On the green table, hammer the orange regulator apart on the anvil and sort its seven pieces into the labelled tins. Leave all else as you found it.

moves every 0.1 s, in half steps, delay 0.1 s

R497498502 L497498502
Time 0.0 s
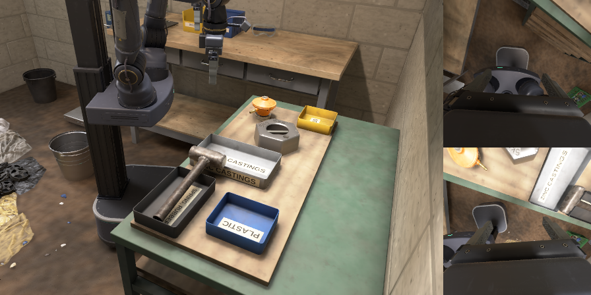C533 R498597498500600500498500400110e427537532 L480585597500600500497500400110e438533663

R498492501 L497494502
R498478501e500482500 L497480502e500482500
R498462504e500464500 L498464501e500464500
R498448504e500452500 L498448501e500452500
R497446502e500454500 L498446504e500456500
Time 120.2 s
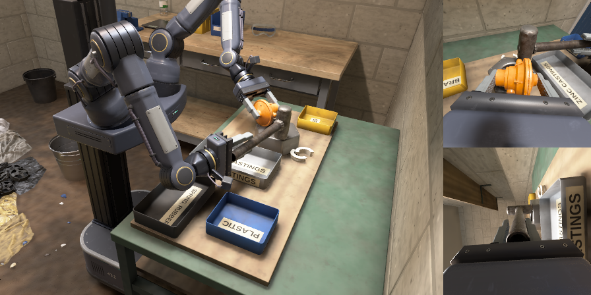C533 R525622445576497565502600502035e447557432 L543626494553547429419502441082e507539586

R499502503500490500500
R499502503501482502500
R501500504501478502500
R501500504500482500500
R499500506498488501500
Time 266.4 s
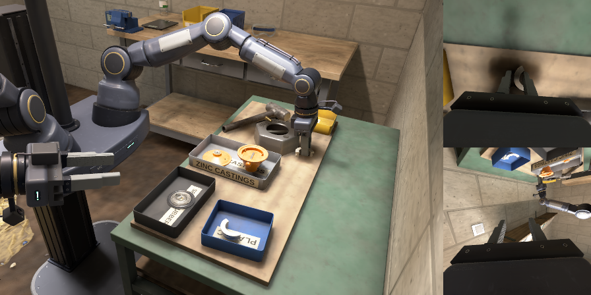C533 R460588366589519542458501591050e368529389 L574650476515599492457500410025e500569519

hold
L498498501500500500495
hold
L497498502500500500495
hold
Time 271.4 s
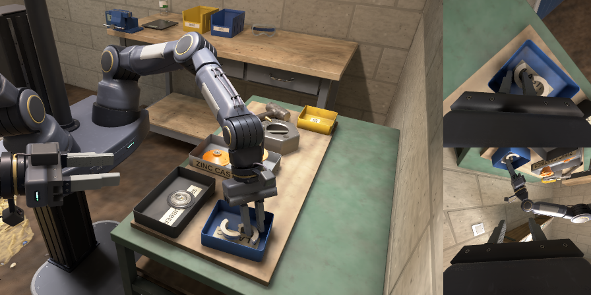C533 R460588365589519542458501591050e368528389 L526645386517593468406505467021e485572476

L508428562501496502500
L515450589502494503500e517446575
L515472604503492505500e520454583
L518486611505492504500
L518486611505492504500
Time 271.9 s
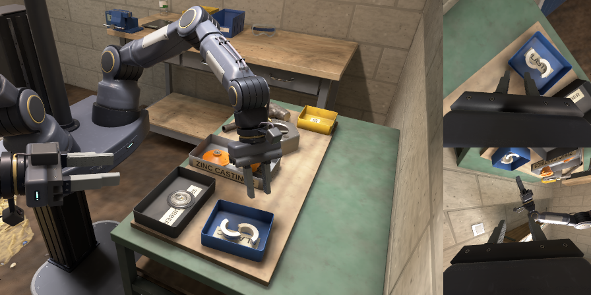C533 R460588366589519542458501591050e368529389 L528630402516594470407504463030e487559490

L516486612505494504500
L517486610503494505500
L517486610503492505500
L518486611505492504500
L515486611505494504500
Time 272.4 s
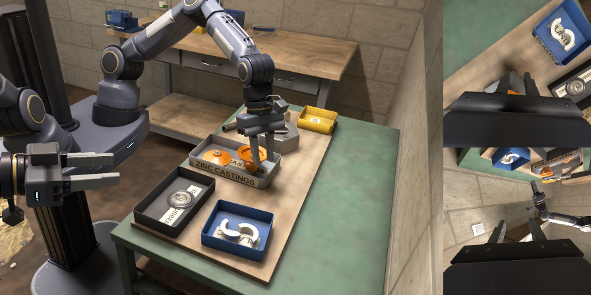C533 R460588365589519542458501591050e368529388 L533626430515595474410503457030e487548512

L517486610505494504500e490484570
L517486610505492504500
L518488611505492504500
L516486612505492504500
L516486612504492507500
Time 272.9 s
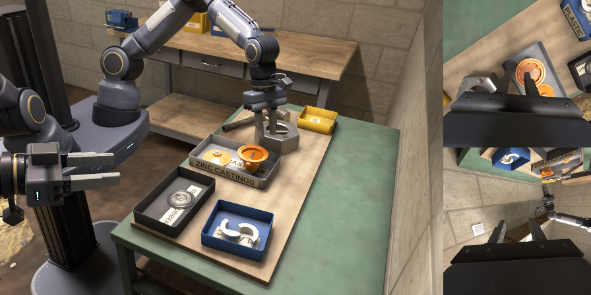C533 R460588366589519542458501591050e368529389 L538623458514597479413502451030e483543530

L517486610503494505500
L518486611505494504500
L515486608505492504500
L515486608505492504500
L513490590504494502500
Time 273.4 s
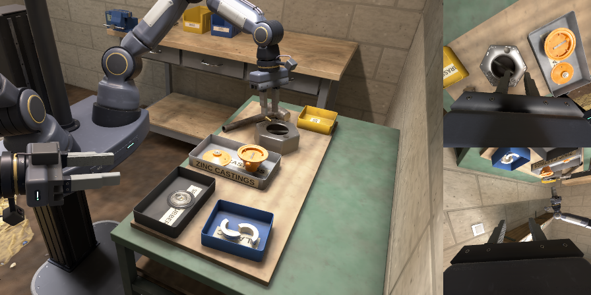C533 R460588366589519542458501591050e368529389 L542620486511598483416500446030e477539543

L510492571504496502500
L505494543
L504496519
hold
hold
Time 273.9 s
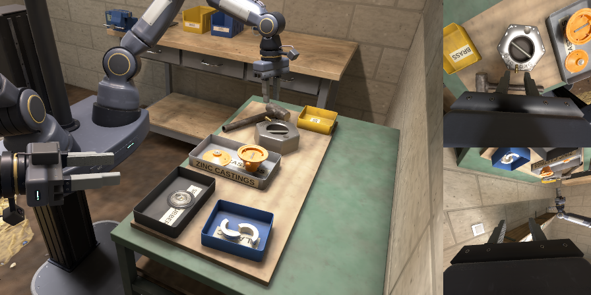C533 R460588366589519542458501591050e368529389 L545618502510598485418500443030e474538548

hold
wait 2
L497498499
hold
L497500499
hold
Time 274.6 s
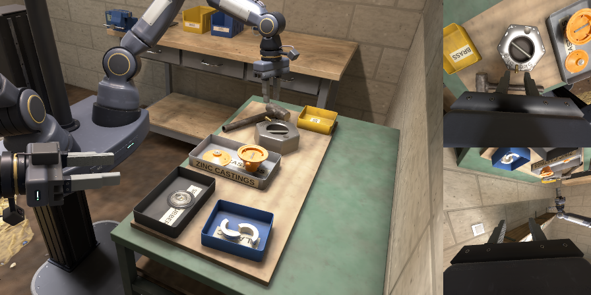C533 R460588366589519542458501591050e368529389 L545618501510598486418500443030e474538548

hold
L498498501
L497512502500498500500
L497540502500496500500e514514507
L496558505
L498556504498498501500
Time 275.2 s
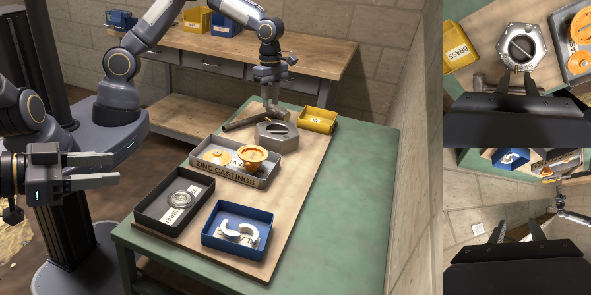C533 R460588366589519542458501591050e368529389 L544624501510599486419500442030e475539548

L497550502
L498546501
L498536501
hold
hold
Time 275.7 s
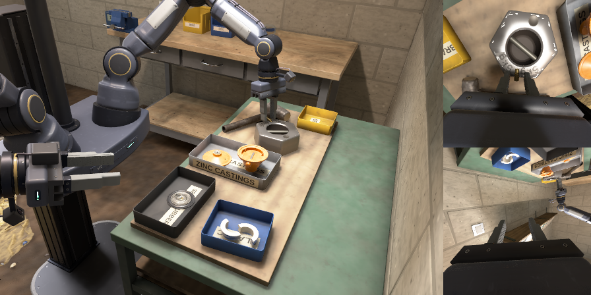C533 R460588366589519541458501591050e368529388 L544635502510598485419499442030e479543549

L498498501
L498498501500500500495
hold
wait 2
L498500501500500500495
L498500501500500500495
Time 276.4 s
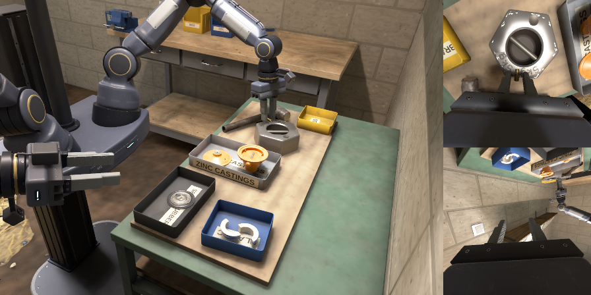C533 R460588366589519542458501591050e368529388 L544635502510598485419499442022e479543549

L498500501500500500495
L498498501500500500495
L498498501500500500495
L498498501500500500495
L497498499500500500496
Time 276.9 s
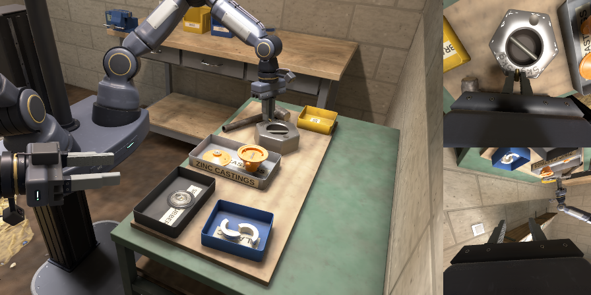C533 R460588366589519542458501591050e368529388 L544635502509599486419499442010e479544549

hold
L498498501499500498497
hold
hold
hold
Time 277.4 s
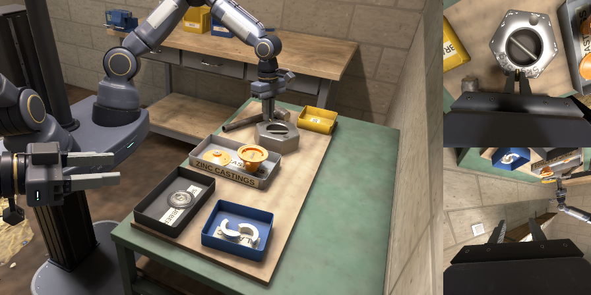C533 R460588366589519542458501591050e368529388 L544635502510598485419499442009e479543549

L506472505502500499500
L520450511501500497500
L550456524500500493500
L579482538500500490500
L594500545500500490500
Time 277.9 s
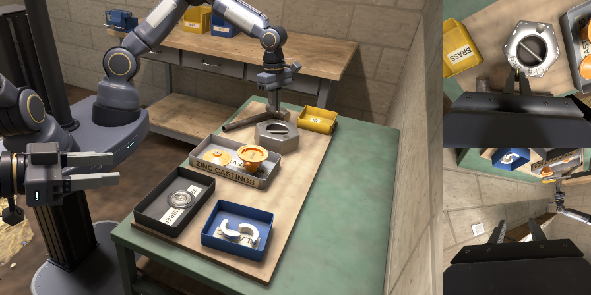C533 R460588366589519541458501591050e368529388 L552628505513598486419502442009e478543549

L595502547499500488500
L598504547501500487500
L598506547501500487500
L596508546500500486500
L594510545500500486500
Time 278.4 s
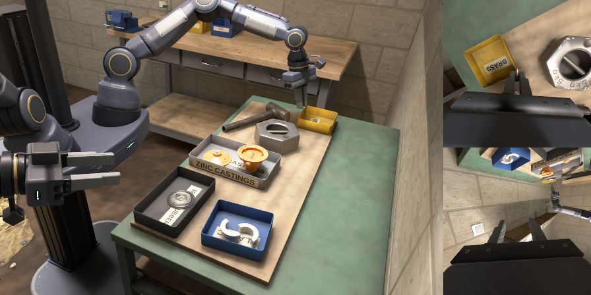C533 R460588366589519541458501591050e368529388 L577629516522596486419510442009e489555547

L586526541501498487500
L570544532500500490500
L542562520
L516568509
L501560502
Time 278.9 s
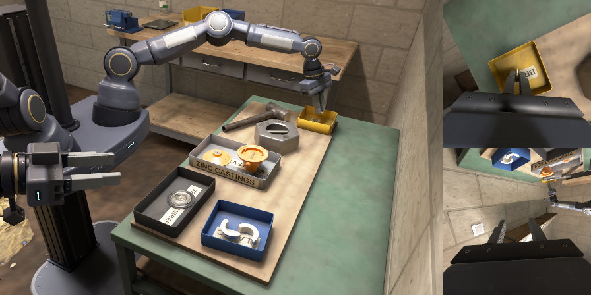C533 R460588366589519541458501591050e368529389 L594640524529594486420516442009e499573543

L497540499501498497509
L497520499
L497506499500500500500
hold
hold
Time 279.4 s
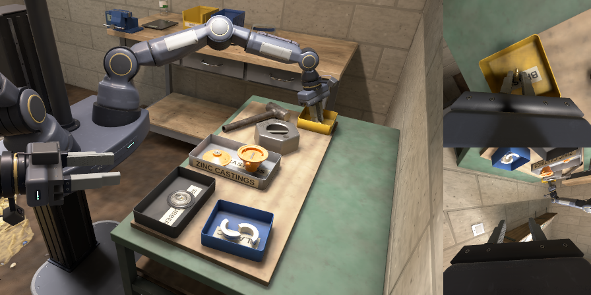C533 R460588366589519541458501591050e368529389 L594648525530594486421517442018e500577544

hold
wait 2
L494466502
L489434505500498500524
L478416507498488501500e480452513
L467430508497476507500e475450512
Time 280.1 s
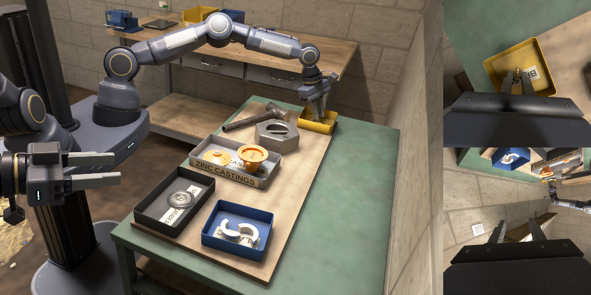C533 R460588366589519542458501591050e368529388 L593641525530594486421517441018e499573544

L456454510497462509500
L453480510495454511500
L450494512496450512500
L450494512496448512500
L449494510496446512500
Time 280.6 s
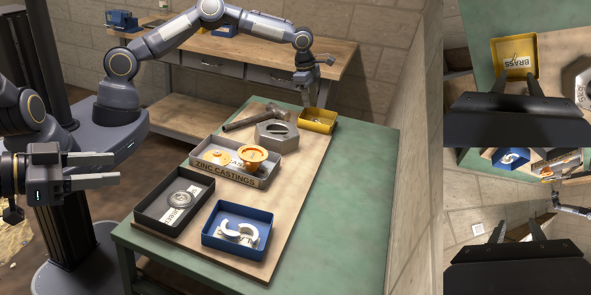C533 R460588366589519542458501591050e368529388 L583632527527596493444509418042e492560547

L446494510495446513500
L446496510495448513500
L448494509496448512500
L448494509496446512500
L448494509495446513500
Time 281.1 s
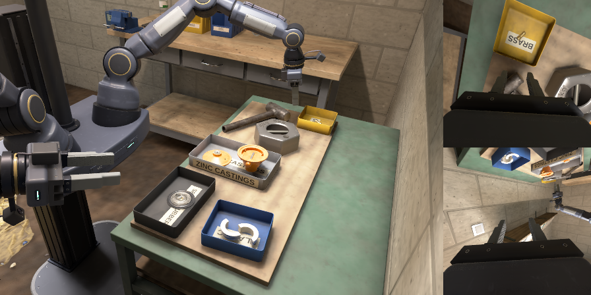C533 R460588366589519542458501591050e368529388 L570631530518598500487502401042e486551546

L448494509495448513500
L448496509496448512500
L448494509496446512500
L450494508496450512500
L456494506495456511500e486488507
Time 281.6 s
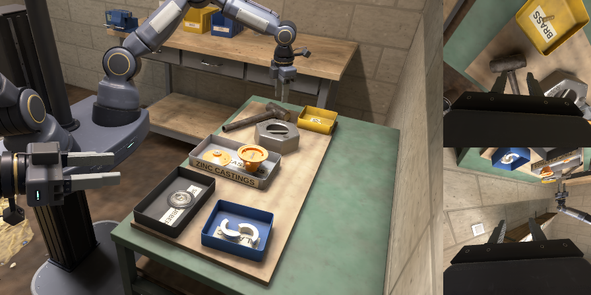C533 R460588366589519542458501591050e368529388 L557630532506600502534499406042e481544545

L466496506496466508500
L479498505499480506500
L491498501499492503500
hold
hold
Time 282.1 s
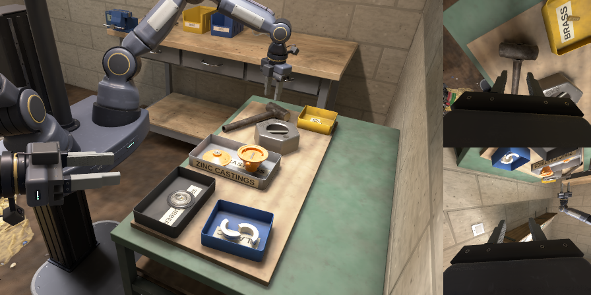C533 R460588366589519542458501591050e368529388 L550629533500600500557500418042e478542546

hold
L498532501
L501564502
L499578503
L499568503
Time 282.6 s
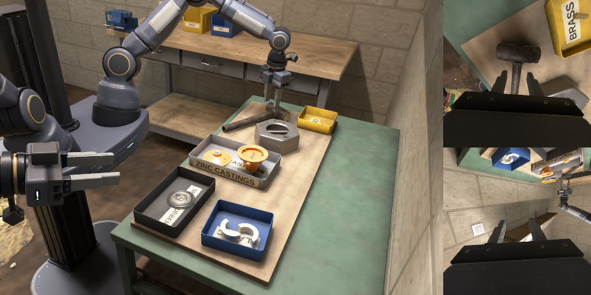C533 R460588366589519541458501591050e368529388 L551637533500600500557500418042e480544546

L497558499
L497550499
L498532501
hold
hold
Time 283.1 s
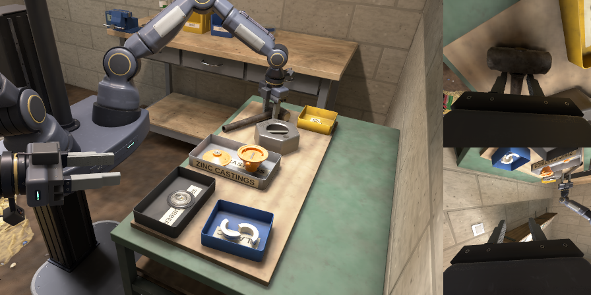C533 R460588366589519541458501591050e368529389 L551650533500600500557500418042e485549546

L497498499500500500460
L497498499500500500460
L499498498500500500460
L500498500
L498498501500500500472
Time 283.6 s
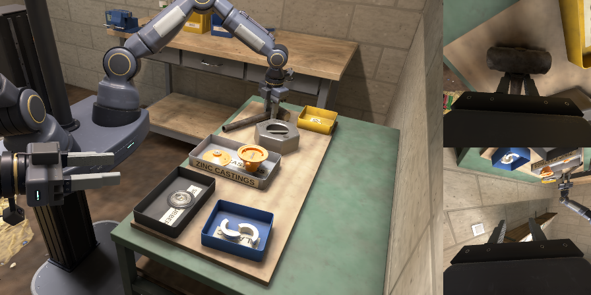C533 R460588366589519541458501591050e368529389 L550650533500600500557500418024e485550546

hold
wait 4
L498464501
L497430499
L495394489
L482380474501498497500
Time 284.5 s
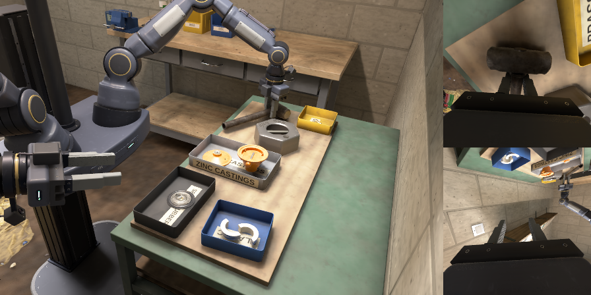C533 R460588366589519542458501591050e368529389 L550645533499600500557501418024e484547546

L461406449502490496500
L445438426502484496500e457454483
L433472412502482499500
L433482412502482499500
L430488407502482499500
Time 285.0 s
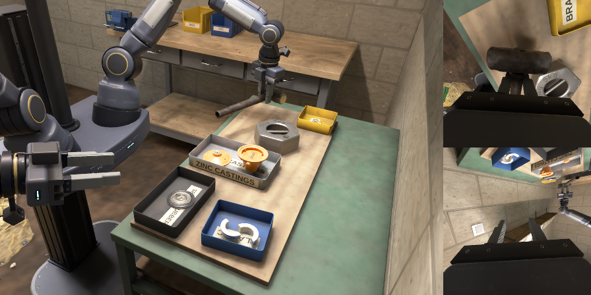C533 R460588366589519541458501591050e368529389 L541627519501600501564500424024e473536543

L432488411502484496500
L432488411502484496500
L429488410502482499500
L431488409502482499500
L435490408502484499500
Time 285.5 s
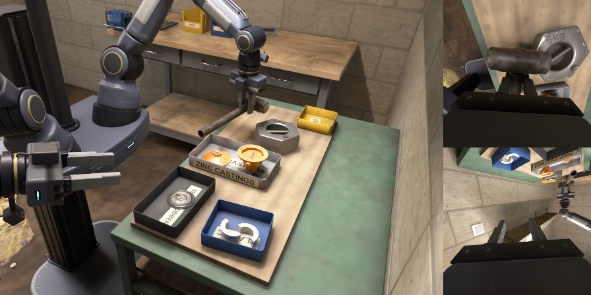C533 R460588366589519541458501591050e368529389 L523627496502600503576501435024e467529535

L439492406502486499500
L441496402502486499500e509502453
L445498402502488499500
L447500401502490499500
L451502400501490497500
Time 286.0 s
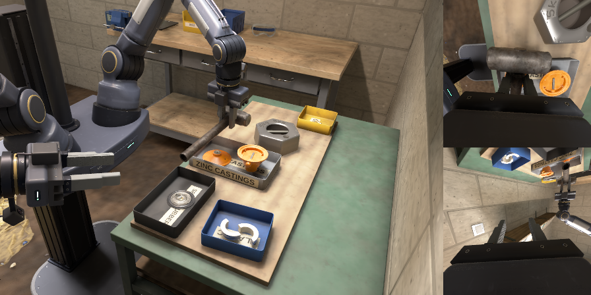C533 R460588366589519541458501591050e368528389 L508627472503600506584501446024e467529524

L453504399501490497500
L456504399500490500500
L458502406500492500500
L463500417501492497500
L470498438501494497500
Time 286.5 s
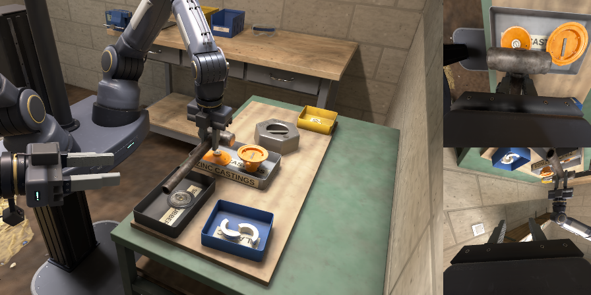C533 R460588365589519541458501591050e368528389 L496630445503600507589501454024e468532504

L482496466e504514473
L492494488e506510491
Le503504498
hold
hold
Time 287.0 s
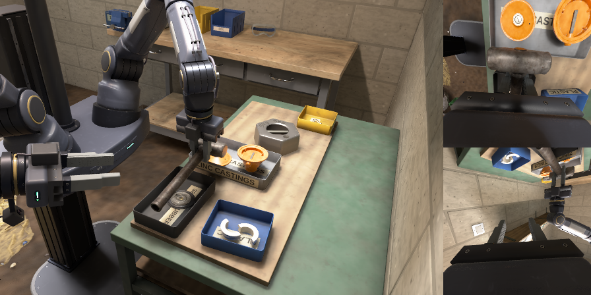C533 R460588366589519542458501591050e368529389 L492631436503600507590500457024e468535498

hold
hold
L501490504
L500488507
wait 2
L498492501
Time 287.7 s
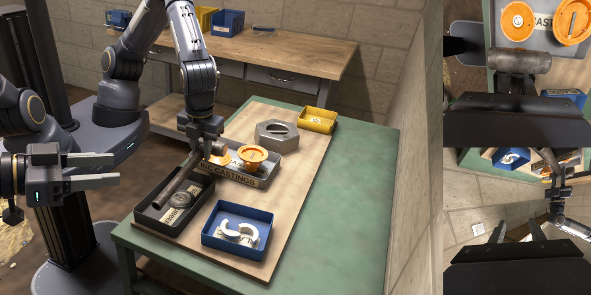C533 R460588365589519542458501591050e368529389 L492631437503600507590500457024e468535498

hold
L499504503503498501500
L500524507506496501500
L501534509
L500530507504498499500
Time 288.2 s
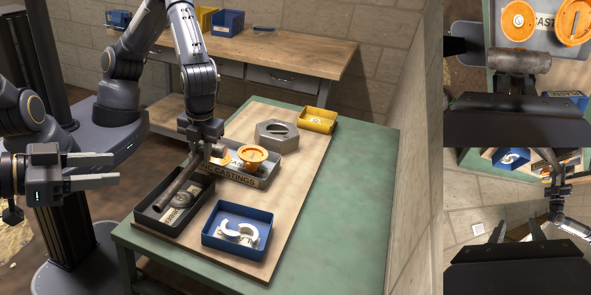C533 R460588365589519542458501591050e368529389 L492634437503600508591501458024e469536496

L501518504
L499512503
L499514503500500500518
hold
hold
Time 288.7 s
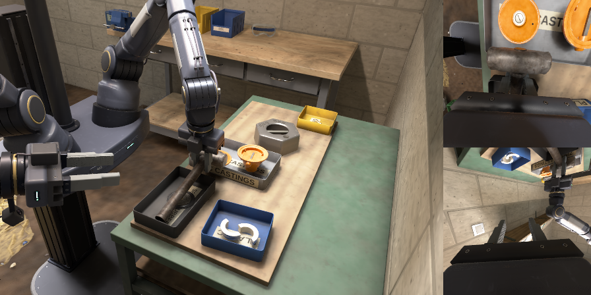C533 R460588366589519542458501591050e368529389 L493641437503599510591501459024e471538493

hold
hold
hold
hold
hold
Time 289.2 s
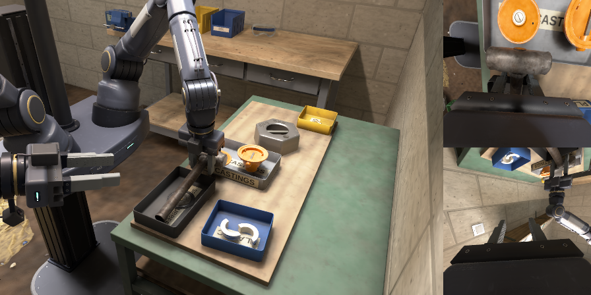C533 R460588365589519542458501591050e368529389 L493641437503599510591502459042e471539493

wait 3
L497468499
L498434497500500500503
L495404496
L494400502498504501500
L491416511497520502500
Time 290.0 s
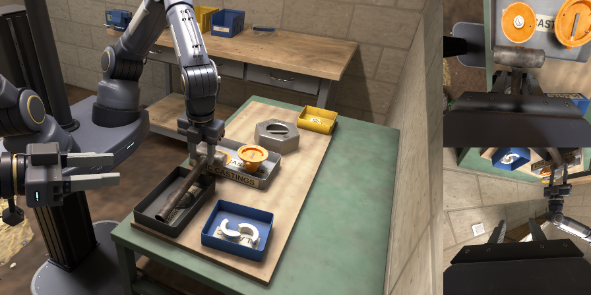C533 R460588365589519542458501591050e368529389 L492630437503599511591502459045e468535496

L491438523497540502500
L491456533498550504500e500482550
L489464537498552504500e500484553
L488466539495554503500
L485468539495554503500
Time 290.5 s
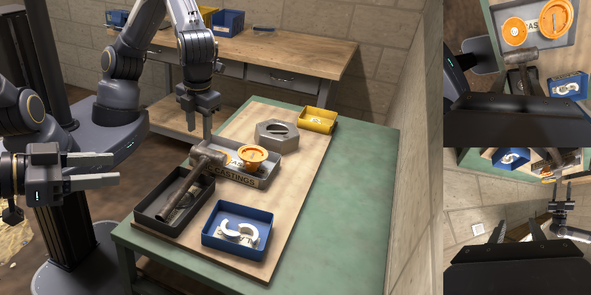C533 R460588365589519542458501591050e368528388 L490615442503600507573502432045e465529508

L485466539496554505500
L487468538498552504500
L488468539498552504500
L487470538496550505500
L488472535496544505500
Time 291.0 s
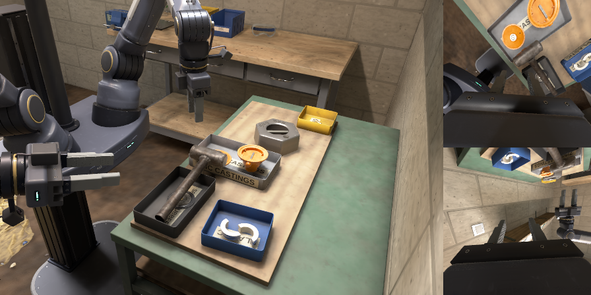C533 R460588365589519542458501591050e368529388 L487607451502600502534501406045e461525521

L492478527497534502500
L494488516498520501500
L496494508500510500500
hold
hold
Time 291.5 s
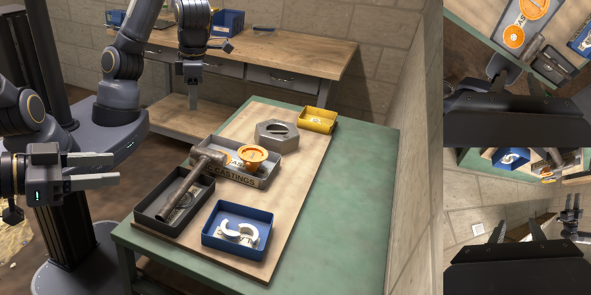C533 R460588366589519542458501591050e368529388 L485602456500600500508500400045e459524528

hold
hold
hold
hold
hold
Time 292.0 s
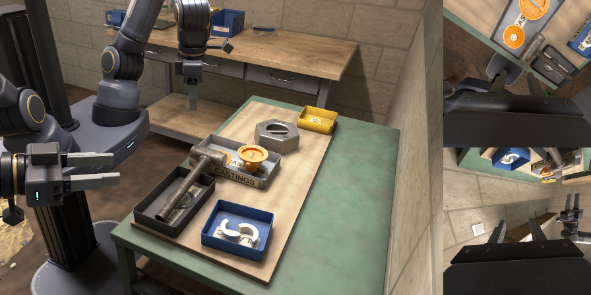C533 R460588366589519542458501591050e368529388 L485602456500600500508500400045e459524528

hold
hold
hold
hold
hold
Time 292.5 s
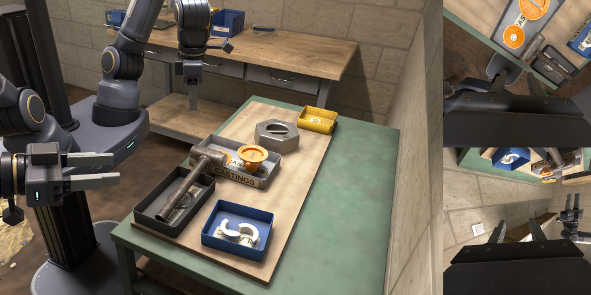C533 R460588366589519542458501591050e368529388 L485602456500600500508500400045e459524528

done
